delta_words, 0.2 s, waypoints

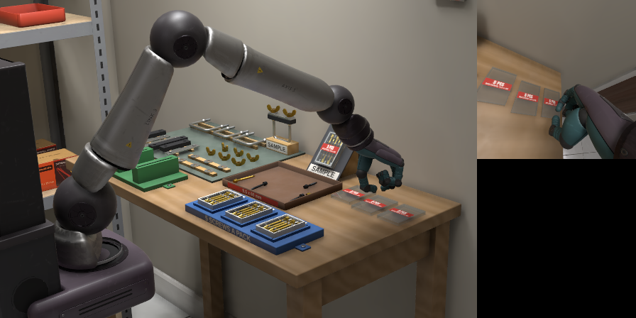R 271 594 1486, -2 100 -1, 95 3 30, 1, tips 17 35 106, 18 59 108, 7 43 74, -10 40 66, -22 39 59. Base. Camera 653, -1 32 95, 100 4 0

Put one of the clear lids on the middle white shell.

R right 43 down 9 away 15 tipaway 1 ccw 19 tipright 2 close 1t500501500i500500500m500500500r500501499l500500499 B500500500
